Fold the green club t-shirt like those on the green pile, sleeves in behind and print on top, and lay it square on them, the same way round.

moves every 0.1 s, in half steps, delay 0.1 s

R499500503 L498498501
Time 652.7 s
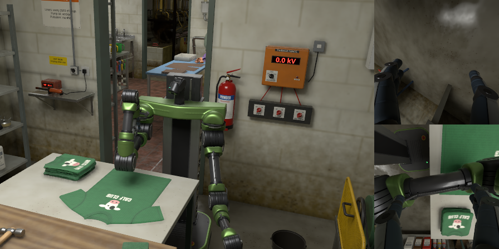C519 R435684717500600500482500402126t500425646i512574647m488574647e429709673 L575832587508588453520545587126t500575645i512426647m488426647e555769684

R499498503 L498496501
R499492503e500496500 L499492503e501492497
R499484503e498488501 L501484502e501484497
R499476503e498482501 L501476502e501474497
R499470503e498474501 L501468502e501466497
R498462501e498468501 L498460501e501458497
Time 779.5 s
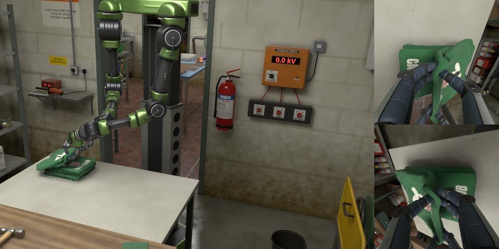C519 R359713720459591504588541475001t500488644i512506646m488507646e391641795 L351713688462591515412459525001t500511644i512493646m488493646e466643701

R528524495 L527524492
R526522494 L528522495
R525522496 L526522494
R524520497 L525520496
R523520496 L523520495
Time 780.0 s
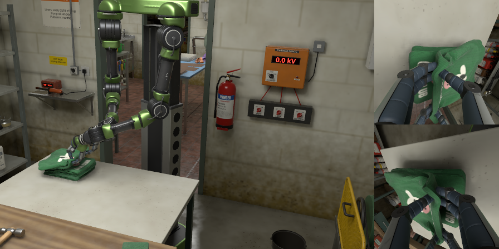C519 R365718719459591504588541475001t500488644i512506646m488507646e390642791 L356718687462591515412459525001t500511644i512493646m488493646e469643701

R521518495 L521518495
R521518495 L521518495
R518516496 L518516496
R518514496 L517514498
R515510497 L513510498
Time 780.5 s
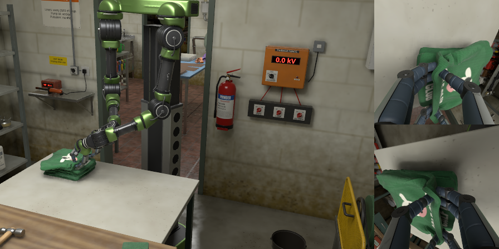C519 R369723718459591504588541475001t500488644i512506646m488507646e390643788 L361723686462591515412459525001t500511644i512493646m488493646e471644702

R513508498 L511508497
L508506498
hold
hold
R502500501
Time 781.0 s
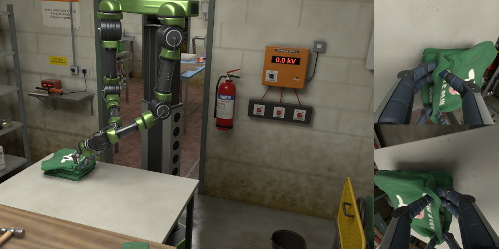C519 R371724717459591504588541475001t500488644i512506646m488507646e390643786 L363724685462591515412459525001t500511644i512493646m488493646e471644702

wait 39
R504500500499500502500 L504498500502500501500
R506500501
R509500500501500503500 L507500499
R509498500 L509500500499502502500
R510498499501500503500 L510500499
R510498499 L510498499501500503500
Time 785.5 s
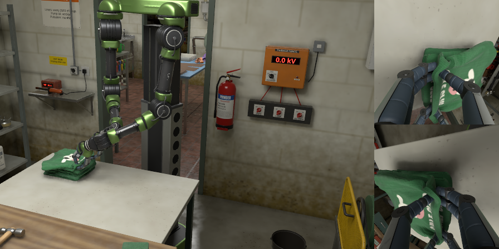C519 R372725717458591504588542476001t500488644i512506646m488507646e390643785 L363724685462591516413458525001t500511644i512493646m488493646e472644702

R510500499 L509498500501500503500
R509500500 L509500500
hold
hold
hold
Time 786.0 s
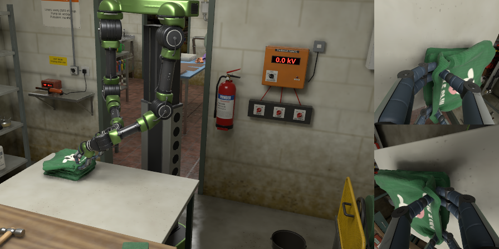C519 R374724717457590504587543476001t500488644i512506646m488507646e390644784 L365724685460590517413457525001t500511644i512493646m488493646e473644702

hold
hold
L502498501
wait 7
R502498501501500503500t500523488i500482490m500481490 Lt500478488i500518491m500518491
Rt500513494i500493495m500492495 Lt500489493i500507495m500507495
Rt500492500i500514500m500513500 Lt500509500i500487500m500487500
Rt500477501i500525501m500520500 Lt500524502i500479501m500475501
Rt500474502i500525501m500527500 Lt500527502i500472501m500472501
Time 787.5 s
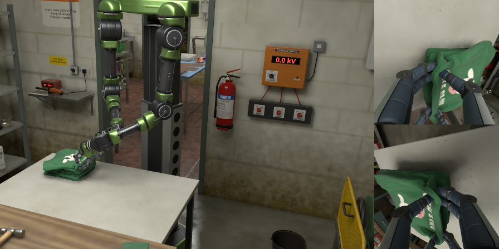C519 R374724717456590505587544476004t500488644i512509646m488509646e390644783 L365724685460590517413457525004t500512643i512491646m488490646e474644702

Rt500480501i500521500m500521500 Lm500480500
Rt500492500i500511500m500512500 Lt500508500i500489500m500491500
Rt500498500i500504500 Lt500501500m500498500
Rt500501500i500501500
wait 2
R502498501 L502496501
R502496501
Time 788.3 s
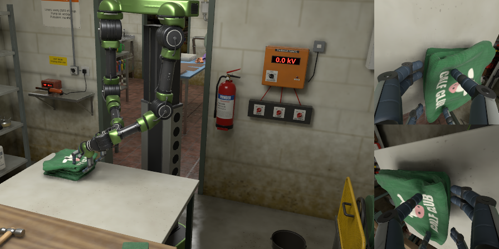C519 R374724717456590505587544476055t500463645i512536647m488536646e390644783 L365724685460590517413457525055t500537645i512465647m488464647e473644702

R502494501 L502494501
R502494501 L502494501
R502494501 L504492502
R502492501 L504492502
R504490502 L504490500
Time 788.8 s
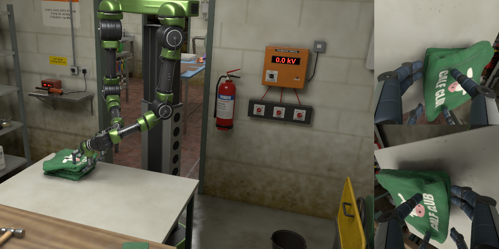C519 R374723716456590505587543476055t500463645i512536647m488536646e390644784 L365723684460590517413457525055t500537645i512465647m488464647e474644703

R504488500499500497500 L503488499499498497500
R507484499 L504484500
R507478499498500495500 L506480501498500495500
R509474500498500495500 L509474500498500495500
R507472499497500494500 L509472500498500495500
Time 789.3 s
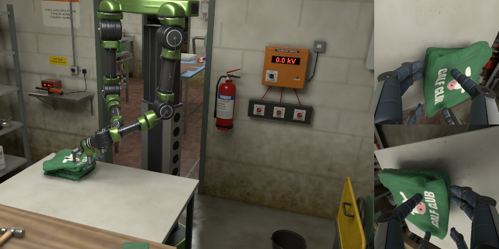C519 R375721716458591505588542476055t500463645i512536647m488536646e389643785 L366721684462591516412459525055t500537645i512465647m488464647e476644703

R507472499498500492500 L509470500498500492500
R507470499498500492500 L507470499498500492500
R507468499498500492500 L507468499497500489500
R507468499498500492500 L507468499497500489500
R506468501499500490500 L507468499497500489500
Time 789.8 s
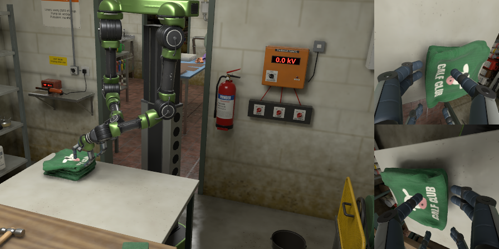C519 R376714716463593503590536475055t500463645i512536647m488536646e388643788 L367714684467593514410464526055t500537645i512465647m488464647e478644704

R506468501497500489500 L506468501498500492500
R506468501496500491500 L506468501498500492500
R507468499498500492500 L506468501498500492500
R506470501499500493500 L507468499498500492500
R505470498499500493500 L507470499498500492500
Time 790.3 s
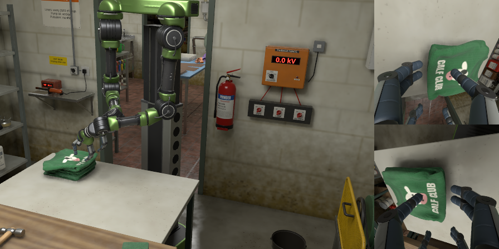C519 R377708716470596501592529474055t500463645i512536647m488536646e388642792 L369708683474596512408472526055t500537645i512465647m488464647e478644704

R504474500497500494500 L504472500499500493500
R504476500497500494500 L504476500498500495500
R504478500 L504478500498500495500
R504482500499500497500 L504482502
R504488502 L502488501
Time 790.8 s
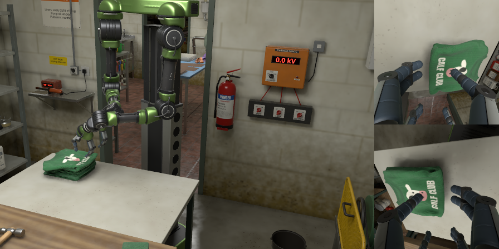C519 R378702715476597499594523474055t500463645i512536647m488536646e388642794 L370702683479597511406477526055t500537645i512465647m488464647e478644704

L502494501
hold
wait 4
R500500500 L501500503
hold
hold
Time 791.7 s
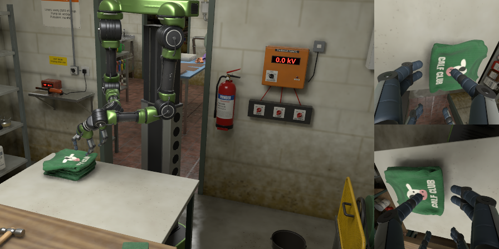C519 R378701715476597499594523474055t500463645i512536647m488536646e388642794 L370701683480597511406478527055t500537645i512465647m488464647e478644704

hold
R497500505501500498500t500503500i500497500m500497500 L496500500498502499500i500501500
R492502511t500505500i500496500 L489500499496502498500t500495499i500504499m500504499
R487504516500498496500t500502500i500498500m500498500 L480500498495502497500t500497500i500502500m500503500
R483504518500498496500t500505499i500496499m500496499 L477500496495502497500t500494499i500505499m500505499
R480504521500498496500t500499500i500500499m500499500 L472500496495502497500t500500501i500500501m500501500
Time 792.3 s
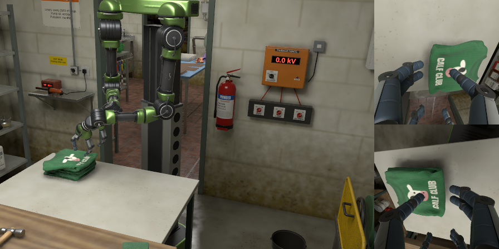C519 R377701716477597500594522474050t500467646i512533647m488533646e388641796 L368701683481598509406479528050t500534645i512467647m488467646e475644704

R476504523500496496500i500501500 L469502494492504498500i500499500
R475506525500496496500m500501501 L465502493492504498500
R472506526501496494500 L464504492492504498500t500501500
R470506529501496494500 L461502492491504495500
R468506530501496494500 L459504491490504497500
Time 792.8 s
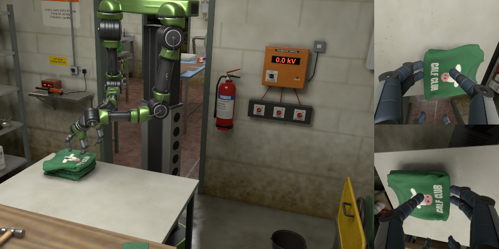C519 R371702721482598500596518477050t500466645i512533646m488533647e390639802 L360702681483598505407483531049t500534646i512467647m488468646e468643701

R467508532501496494500 L456502492490504497500
R467508532501496494500 L457504490490504497500
R466508534501496494500 L455502491489506496500
R467506532501496494500 L456504489489506496500
R466508534501496494500 L453504490489504496500
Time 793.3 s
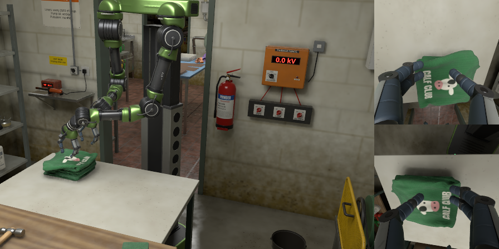C519 R364704728487599500597513480050t500466645i512533646m488533647e397637809 L351703679487599498407488535050t500534646i512467647m488468646e457641698

R464508533501494494500 L453504490489504494500
R464508533501494494500 L453502490491504495500
R466508534503496495500 L456502489490506497500
R467508532503496495500 L457502490490504497500
R468506530501496494500 L459504491490504497500
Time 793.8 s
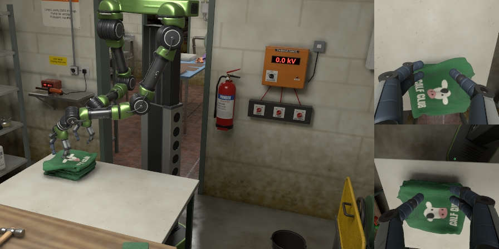C519 R356706735493600501598507484050t500466645i512533646m488533647e408635810 L340704676490599491408495539050t500534646i512467647m488468646e444636696

R469506528501496494500 L459502491490504497500
R471506528501496494500 L461502492490504497500
R475506525503496495500 L464502492490504497500
R476506523502496496500 L468502492492504498500
R477504522502498496500 L472502494495504497500
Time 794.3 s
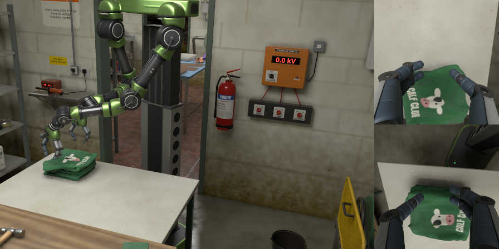C519 R348708741498600502599502487050t500466645i512533646m488533647e418635805 L330705674493598484409500543050t500534646i512467647m488468646e432630695

R480504521499498497500 L473500495495504497500
R482502515499498497500 L480500496495502497500
R488502514501498498500 L484500496494502499500
R493500508 L492498498
hold
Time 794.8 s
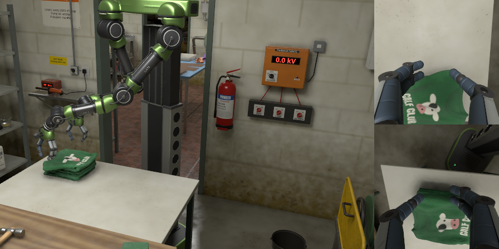C519 R344709745501600503599499489050t500466645i512533646m488533647e423635799 L324706672495598479411504545050t500534646i512467647m488468646e424623693

R502498501500500500500
hold
hold
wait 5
R504504500 L502504501
R504516500e498518499 L502516501e498516499
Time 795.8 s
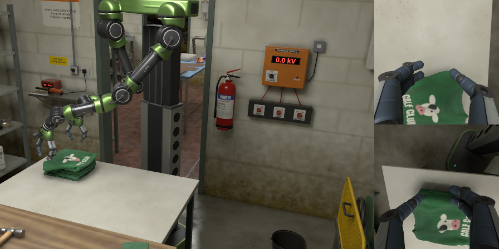C519 R343709746501600503599499489050t500466645i512533646m488533647e423636799 L324706672494598479411505545050t500534646i512467647m488468646e423623693

R503534499e498536499 L502534501e498534499
R503552499e498552499 L504552500e498548499
R503560499e497554496 L503562499e495548497
R503560499e499554497 L503560499e495548497
R502554501e499554497 L502554501e498550499
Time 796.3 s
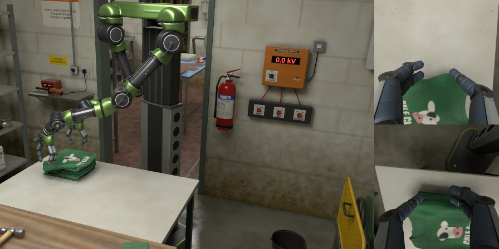C519 R343718746501600503599499489050t500466645i512533646m488533647e422643799 L324714672494598479411505545050t500534646i512467647m488468646e422629693

R502544501e500552500 L502542501e504554500
R504530502e502544501 L504530502e506552501
hold
hold
hold
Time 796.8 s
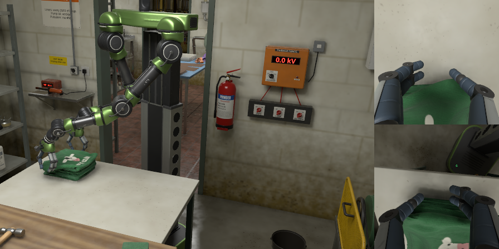C519 R343727746501600503599499489050t500466645i512533646m488533647e423653799 L324723672494598479411505545050t500534646i512467647m488468646e423640693

hold
hold
hold
R503500499 L503500499
R503502499 L504504500
R501504498 L504506502
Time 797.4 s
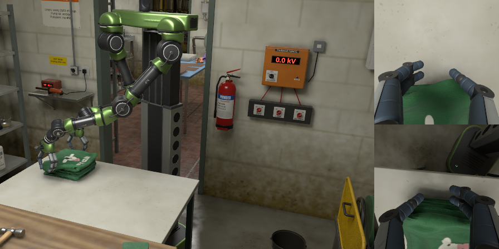C519 R343727746501600503599499489050t500466645i512533646m488533647e423653799 L324723672494598479411505545050t500534646i512467647m488468646e423640693

R501506498 L505508503
R501506498 L505510503
R502506496 L505512503
R502506496 L504512505
R500506496 L504512505
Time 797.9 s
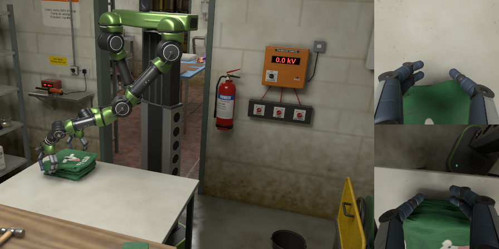C519 R343728745501600503599499489050t500466645i512533646m488533647e422653799 L324726673494598479411505545050t500534646i512467647m488468646e422640693

R500504496 L505512507502500501500
R500504496 L505510507
R500502496 L507506508
R499502493 L507504508
R499500493 L508502511499498502500
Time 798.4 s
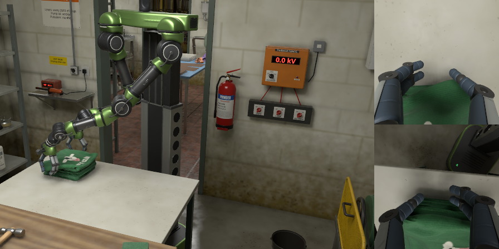C519 R343730744501600503599499489050t500466645i512533646m488533647e421654798 L325728674494598479411504545050t500534646i512467647m488468646e422639694

R500500491 L507502513
R499500493 L508500514
R500498491 L506498515
R499498493 L506498515
R500498491 L506500515
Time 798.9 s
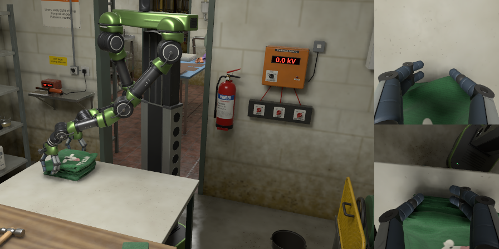C519 R342730742501600503599499489050t500466645i512533646m488533647e419655798 L326729677494598479410504544050t500534646i512467647m488468646e424641695

L507500513
R500498491 L508500514
R500498491 L507498513
R500498491 L506496515
R501498494 L506496515
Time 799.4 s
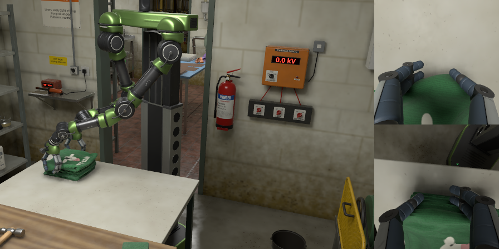C519 R341730740501600503599499489050t500466645i512533646m488533647e418655797 L327729680494598479410504544050t500534646i512467647m488468646e426643697

R501498494 L508498515
R499498493 L508496515
R499496493 L506494515
R499496493 L506494515
R499494490 L506496515
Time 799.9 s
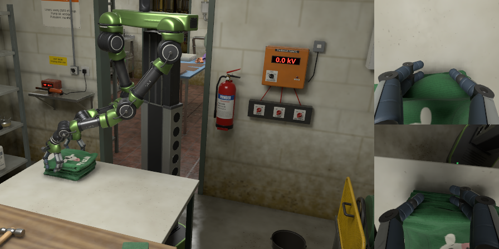C519 R341730739501600504599499489050t500466645i512533646m488533647e416656796 L327728683493597479410504544049t500534645i512467647m488468646e428644698

R500494488497498501500 L508496515t500501500
R502500501500500500500 L503500499
R504502502499498502500 L503504495t500502500
Lt500503500
R503500499
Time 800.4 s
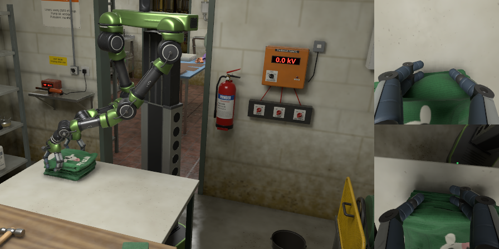C519 R341730739501600504599499489050t500466645i512533646m488533647e416656796 L327728683493597479410503544049t500533645i512467647m488468646e428645699

Rt500499500
L504500502
hold
R503498504498498499500 L502500496t500502501
R505498512 L500500488
R507496517 L496498482501502498500
R509494521 L496494477
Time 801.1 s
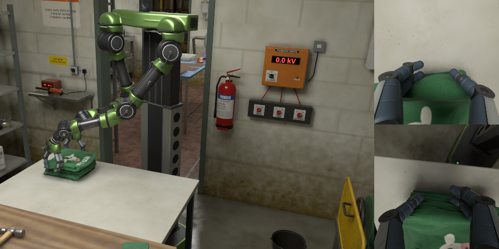C519 R341729739501600503599499490050t500466645i512533646m488533647e417655797 L327728682494598479410503544051t500535646i512467647m488468646e427644698

R508490518 L496490477t500499500
R509488516497500501500 L497488476
R508484514 L496486477
R509480512 L498482478
R510474507500500500500 L501476482
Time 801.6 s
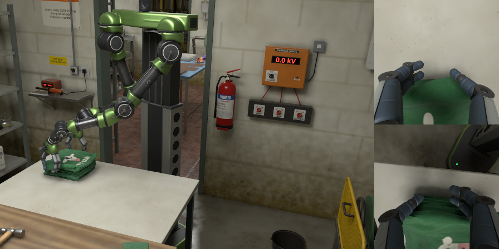C519 R343728743501600502599499490051t500465645i512533646m488533647e421654799 L326727677494598479411504545051t500535646i512467647m488468646e425642696

R512468507 L503470481
R511462504 L507464483
R511460504 L508460486
R511460501 L509458491
R511462501 L510458494
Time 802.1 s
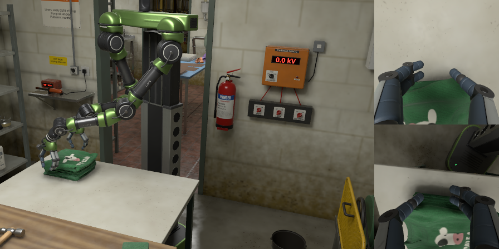C519 R344721745501600502599499490051t500465645i512533646m488533647e423652801 L326720673494598479411504545051t500535646i512467647m488468646e427644694

R509464500 L509458496
R509464500 L508460498
R510464499 L508462498
R510464499 L508462498
R510464499 L510462499
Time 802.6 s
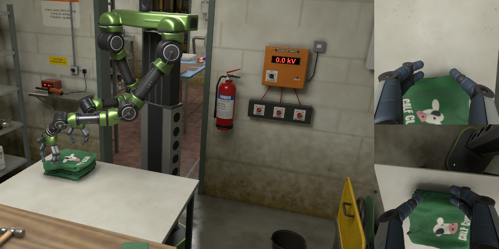C519 R346713745501600502599499490051t500465645i512533646m488533647e424651803 L328712672494598479411504545051t500535646i512467647m488468646e431646695

R510466499 L510462499
R508468498 L510464499
R508470498 L510466499
R507470499 L510468499
R507472499 L507470499
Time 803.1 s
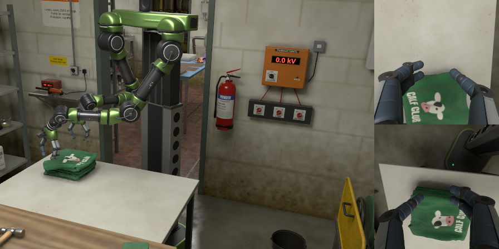C519 R347706744501600502599499490051t500465645i512533646m488533647e424651804 L329704672494598479411504545051t500535646i512467647m488468646e433647695

R507476499 L507472499
R505478498 L505474498
R505482498 L505478498
R505484498 L504482500
hold
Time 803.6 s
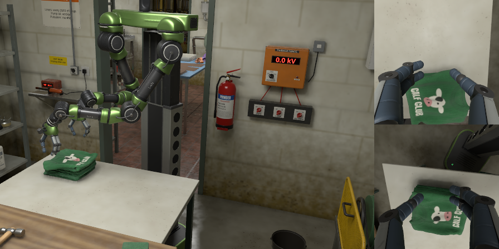C519 R348700744501600502599499490051t500465645i512533646m488533647e423651805 L330698672494598479411504545051t500535646i512467647m488468646e433648695

hold
hold
R494494499t500498500i500502500m500502500 L506496497t500501499i500499500m500497500
R486490497500502500500t500490500i500510500m500510500 L514494492t500509499i500490500m500489500
R477486496502504501500t500482500i500518500m500519500 L518494487t500518500i500482500m500481501
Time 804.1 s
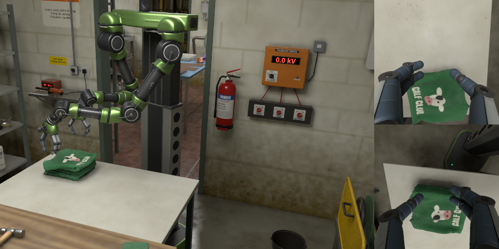C519 R348699744501600502599499490053t500464645i512534646m488534647e423651805 L330697672494598479411504545052t500535646i512466647m488467646e433648695

R472484494502504501500t500476500i500524500m500525500 L522494485t500524500i500476500m500475500
R466482495502504501500t500474500i500527500m500527499 L525492484t500524500i500475500m500473500
R460480494500504500500t500478500i500524500m500524499 L528490481503500499500t500522500i500476500m500480500
R457478495500506500500t500487500 L529488480
R453478495502506501500t500492499i500507499 L533488477t500509499i500491499m500492499
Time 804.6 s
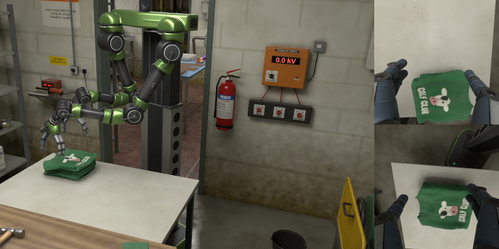C519 R340696742501600502599499487123t500430646i512570647m488570647e420654797 L335695668494598480411504545120t500569646i512431647m488432647e437650694

R448476495501506503500m500502500 L534488475
R445478497501506503500i500501500 L537488474503498499500
R442478498501506503500t500499500 L538488473
R440480501502506501500 L538488473t500501500m500499500
R439480503500506500500 L539488471
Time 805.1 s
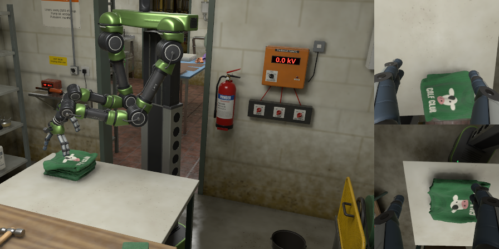C519 R328691741501600503598500482126t500425645i512574647m488574646e413659787 L342693662495598482410503544126t500574645i512426647m488427646e442652692

R438482505499506502500 L539486471
R436482504499504502500 L540486472503500499500
R437482507499504502500 L540486472
R437482507499504502500 L540486472503498499500
R437484507499506502500 L540486472
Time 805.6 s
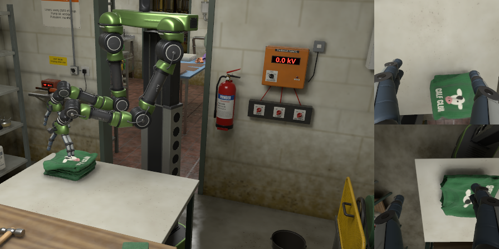C519 R313687742501600502598500478126t500425645i512574647m488574647e402661777 L351690656495598483410503544126t500575645i512426647m488426646e446654691

R438484505 L538488473
R440486506499504502500 L538486473503500499500
R443488508497504501500 L535488473
R445488509497504501500 L534488475
R448490508499504502500 L532490479500498500500
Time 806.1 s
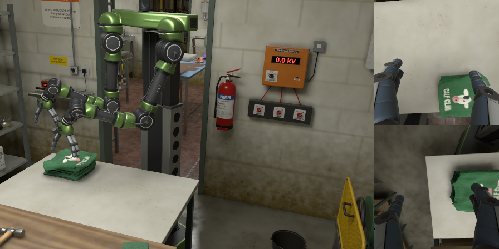C519 R299685743500600501597500475126t500425645i512574647m488574647e391662771 L358688650495599485410502544126t500575645i512426647m488426646e450655690

R452492508499504502500 L531490481
R458494507 L528490481
R462494507500504500500 L524490481503500499500
R468494505 L522492485503500499500
R475496504 L517494489
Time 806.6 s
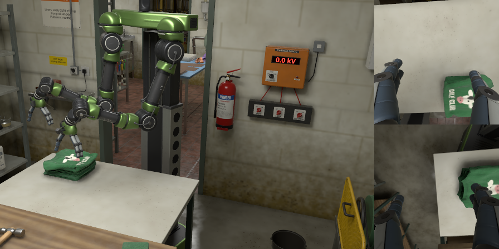C519 R289683745500600500596500472126t500425645i512574647m488574647e381661768 L364686645495599485410502543126t500575645i512426647m488426646e453656689

R485496503 L513496493
hold
hold
R504498502
hold
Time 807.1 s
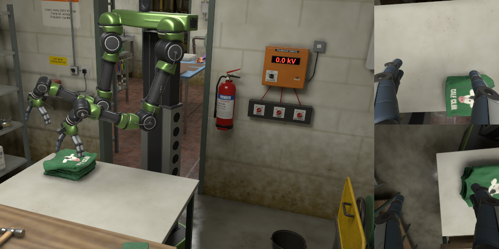C519 R286683745500600501596500472126t500425645i512574647m488574647e378661767 L366685644496599486410502543126t500575645i512426647m488426646e454656688

hold
hold
hold
hold
hold
